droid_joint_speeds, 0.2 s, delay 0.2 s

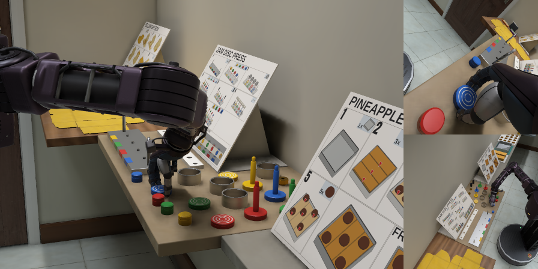R joints 106 79 -129 121 107 -38 -45, 371 -225 13, 0 0 -100, 34 94 0, 41, tips 12 13 104, 20 66 105, 5 66 105, -9 34 54, -18 33 49. Torso joints 575. Base. Camera -443 -1050 463, 73 63 -27, 66 -75 1

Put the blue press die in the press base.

[0.07, 0.13, 0.30, 0.17, -0.11, -0.28, 0.38, 0.69, 0.000, 0.000, 0.000, 0.000, -0.006, -0.001, 0.001, -0.007, -0.001, 0.000, 0.000, -0.005, 0.003, 0.000, -0.007, -0.009, 0.000, 0.000, 0.00]
